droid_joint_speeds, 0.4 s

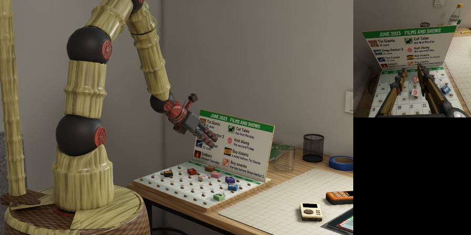R joints -7 14 31 109 -144 27 -19, 698 9 163, 75 -18 -64, -24 -97 0, 33. Torso joints 160. Base. Camera -1053 -1011 785, 81 53 -26, 55 -84 -1

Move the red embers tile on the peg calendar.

[0.00, 0.00, 0.00, 0.00, 0.01, 0.00, -0.01, 0.75, -0.066, 0.000, 0.000, 0.000]
